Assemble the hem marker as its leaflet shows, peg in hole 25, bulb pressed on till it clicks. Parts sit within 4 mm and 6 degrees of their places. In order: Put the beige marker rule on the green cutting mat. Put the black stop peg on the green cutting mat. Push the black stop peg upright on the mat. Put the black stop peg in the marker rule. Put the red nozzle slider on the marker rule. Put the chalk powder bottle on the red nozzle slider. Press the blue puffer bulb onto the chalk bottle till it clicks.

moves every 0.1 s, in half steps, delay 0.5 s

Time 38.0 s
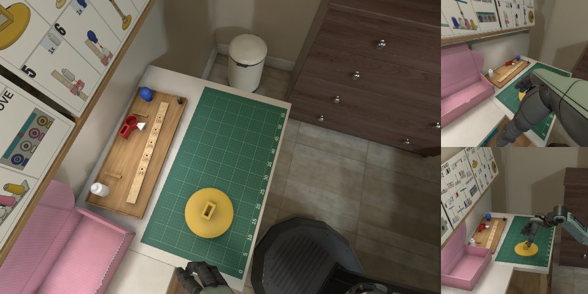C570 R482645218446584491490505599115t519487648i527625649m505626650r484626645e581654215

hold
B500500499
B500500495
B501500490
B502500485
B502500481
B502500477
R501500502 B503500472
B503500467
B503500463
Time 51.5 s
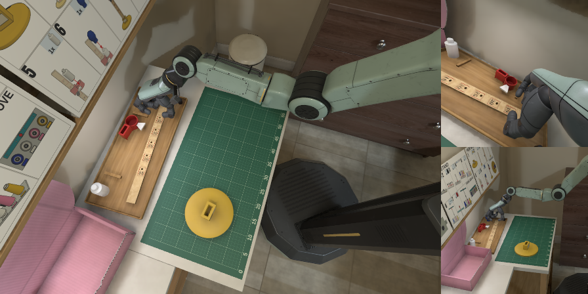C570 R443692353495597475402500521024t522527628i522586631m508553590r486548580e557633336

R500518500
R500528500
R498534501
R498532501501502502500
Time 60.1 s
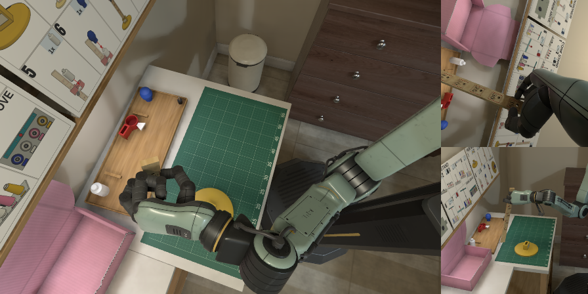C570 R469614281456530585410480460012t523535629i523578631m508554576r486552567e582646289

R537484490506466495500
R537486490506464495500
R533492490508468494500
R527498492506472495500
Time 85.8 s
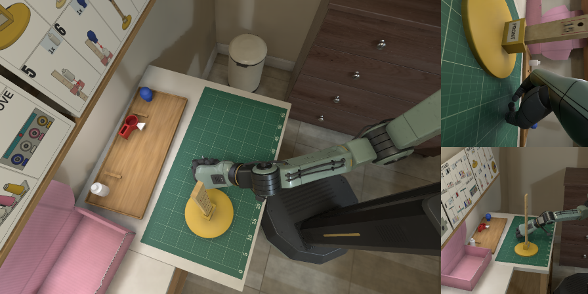C570 R486699310473571566408500462016t520531649i520581650m508553589r487548580e611655312

Rt500505500i501494500
Ri501494500
Rt500504500i501493500
Rt500504500i501492500
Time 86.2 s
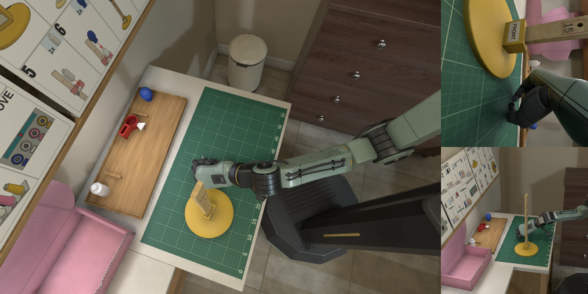C570 R486699310472570565408500461011t519535649i520580650m508553589r487548580e611655312

Rt500501500i501495499
Rt500505498i501492497m500500499r500500498
Rt501510497i502489496m500500496r500500496
Rt501512496i502488496
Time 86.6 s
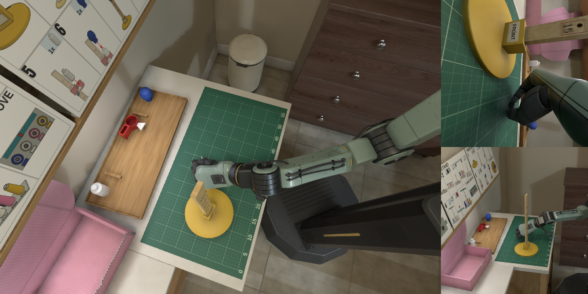C570 R486699310472570565408500461005t520540649i521575651m508553589r487548580e611655312

Rt501512496i502487496m500500496r500500496
Rm500500496r500500497
Rm500500496r500500497
Rm500500496r500501497
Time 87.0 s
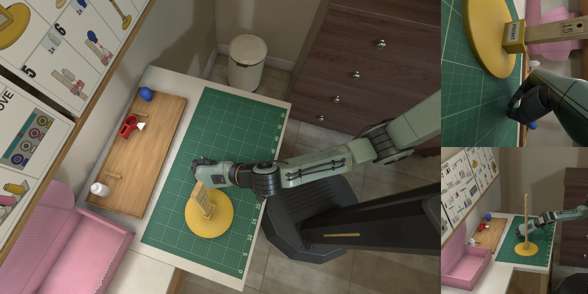C570 R486699310472570565408500461003t519541649i521573650m508553588r487548578e611655312

hold
Rm500500497r500501497
R501500502m500500497r500501497
R503494500
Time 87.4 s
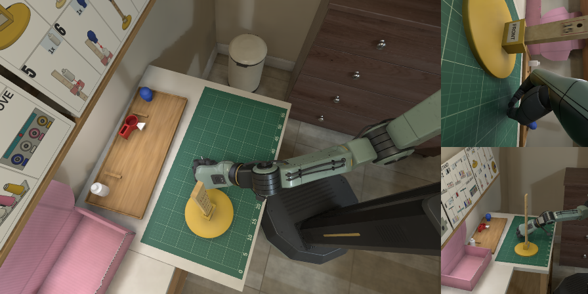C570 R486699310472570565408500461002t520541648i521573650m508553582r487548573e611655312

R504480499t501510497i502489497m500501497r500501498
R505464496500496500500t501507498i501493498m500501498r499502499
R516448491500490500500t501505499i501494499m500500501r500501501
R528436484500484500500r500500502
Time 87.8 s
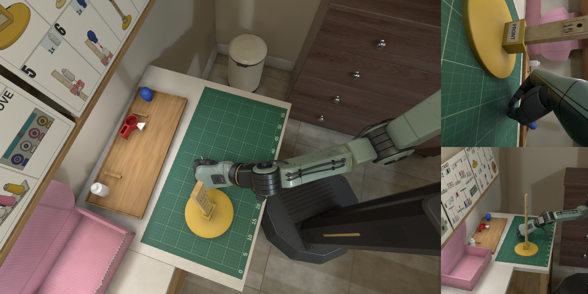C570 R486699310472570565408500461002t520541648i521573650m508553578r487550569e611655312

R540428473498478504500t501506498i501493498m500499502r500499502
R545424464495472504500t501508498i501492498m500500501
R545424456494470505500t501510497i501492497m500500499r500500499
R543426450489470506500t501511497i501491497
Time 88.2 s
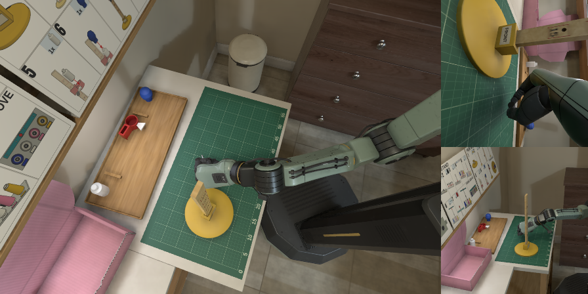C570 R488692309470571564410500457004t520541648i521573651m508554576r486552568e613655313

R538430444488468507500t501512497i501489497r500501498
R533432440488468507500t501513497i502488497m500501499
R528434434489468508500
R523438428489468508500i502488496
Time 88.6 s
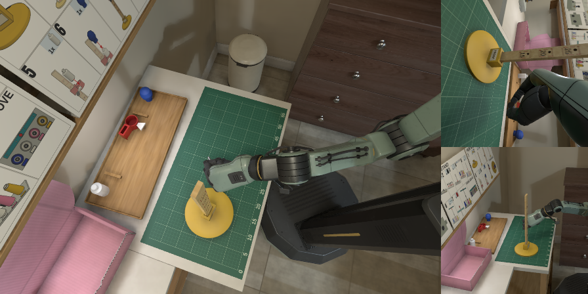C570 R497675301456571554420496440003t520541648i521573651m508553578r486551570e623654316

R516442425490468510500
R508446427493470510500
R496454435494474509500
R487464452494478509500
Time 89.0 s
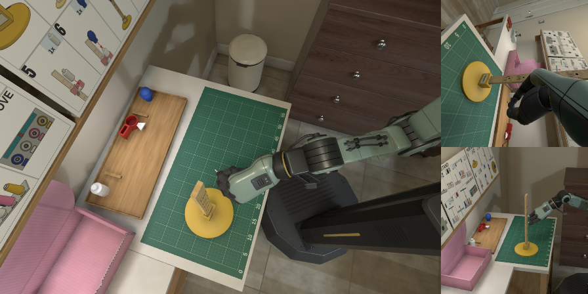C570 R504660287440572535437486423003t520541649i521573651m508554576r486552568e629654318

R483476470496484505500
R482486486498490504500
R485494496t501510497i501490497
R490498503t501506498i501493498
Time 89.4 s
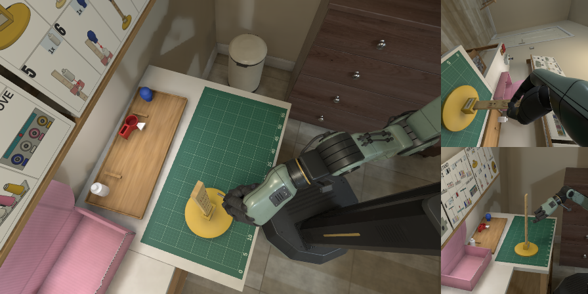C570 R506648270429569517457478413003t520541649i521573650m508554576r486552568e626654318

Ri501495498m500499501r500499501
Rm500499502r500499502
Rm500499502r500499502
Rm500500502r500500502
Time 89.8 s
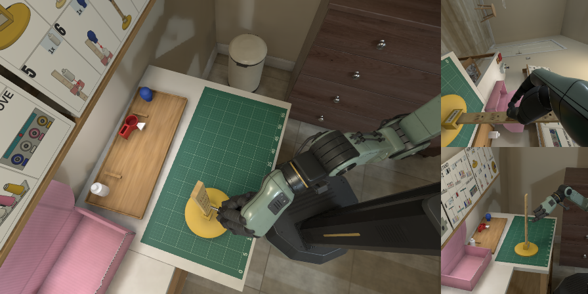C570 R502644266426566510465475410003t520541649i521573650m508554576r486552568e621655316

hold
hold
hold
R498502501500502500500
R497502502500504500500
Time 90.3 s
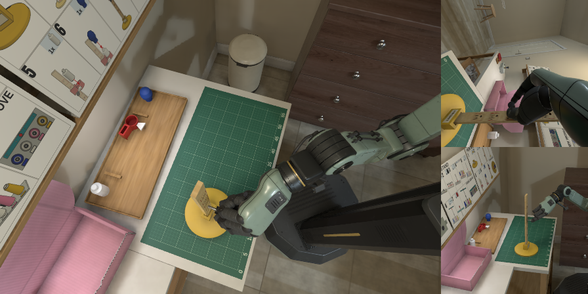C570 R501644266426566510465475410003t520541649i521574650m508553579r486551570e621655315

R497500502500504500500
R495500504500504500500
R495500504
R494500502
R492500503
R491498504
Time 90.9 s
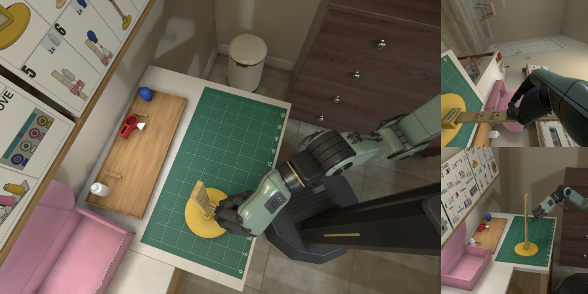C570 R501644267426566512463475411003t520541649i521574650m508553579r486551571e621655315

R491498504
R492500503
R495500504
R495500504i501493499
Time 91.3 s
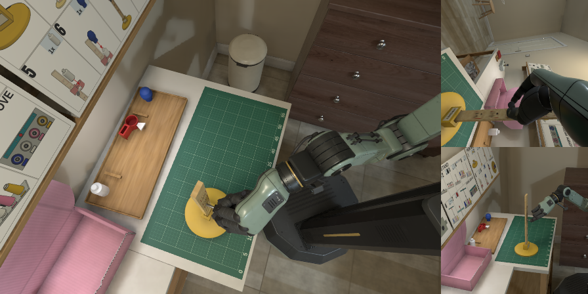C570 R500645267426566513462475411003t520541649i521574650m508553579r486551571e620655315

Rt501508498i501492499
Rt500509498i501491498m500500499r500500498
Rt499510497i501490497m500500498
Rt499510497i501489497r500501498
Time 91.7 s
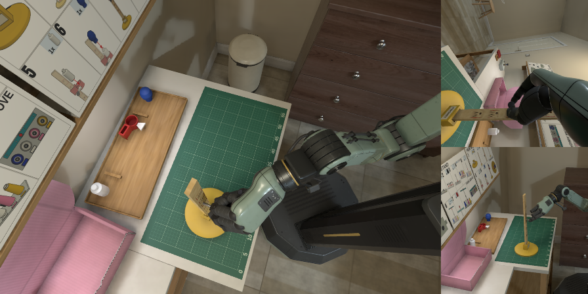C570 R498644268426566513462475411003t521541649i521573650m508553579r486551571e619655314

Rt500512496i502488496m500500498
hold
R500500500t499511496r500500499
R504500499
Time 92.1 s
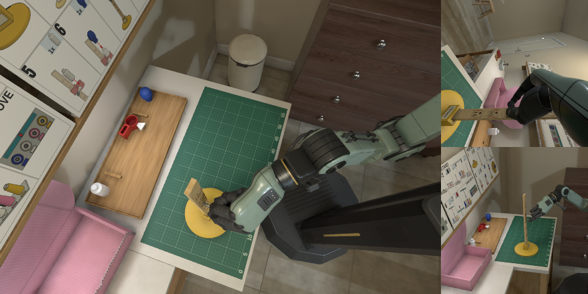C570 R498644268426566513462475411002t522542649i521573651m508553578r486551569e618655314

R504502499
R504500499t500508498i501491498m500501499
R504498499t500505499i501494499m499500500r500500501
R504498499m500500502r500499502
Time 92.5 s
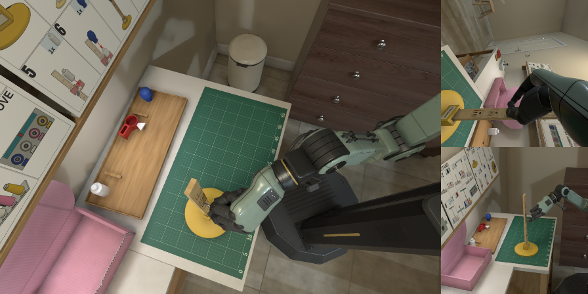C570 R498644268426566513462475411002t521542648i521573650m509554576r486552568e618655314

R503500500m500499503
R501500502r500499502
hold
hold
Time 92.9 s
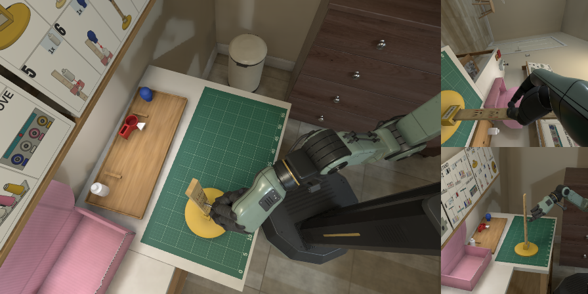C570 R499644268426566513462475411003t520541648i521573651m508554576r486552568e619655315

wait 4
R500498500
hold
R500498500
R498498501
R497498502
R497500502
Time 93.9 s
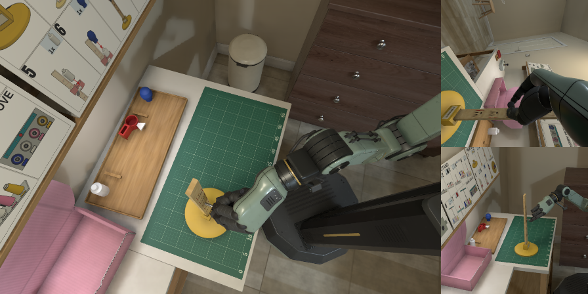C570 R499644268426566513462475411003t520541649i522573651m508553578r486550570e620655315

R495500504
R494500502
R496500501
R497500502
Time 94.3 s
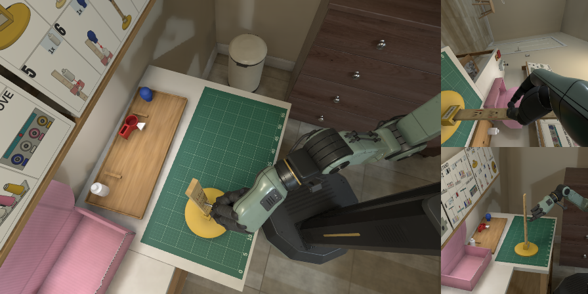C570 R499644268426566513462475411003t520541649i522573651m508553578r486550570e619655315

hold
hold
hold
hold
